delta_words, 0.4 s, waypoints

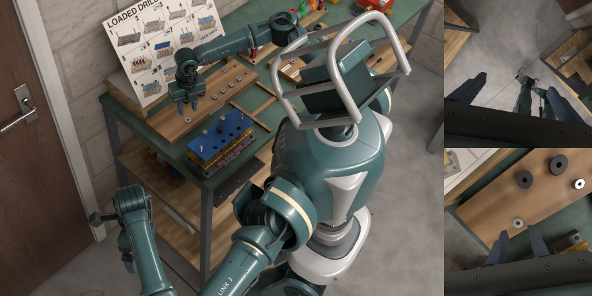R -63 1206 1088, 0 100 0, 89 0 45, 36. L -154 1100 544, 0 100 0, 19 0 98, 110. Base. Camera 1286, 3 79 61, 100 -4 0

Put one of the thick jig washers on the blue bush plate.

R down 46 near 1 tipaway 1 L right 0 B500500500
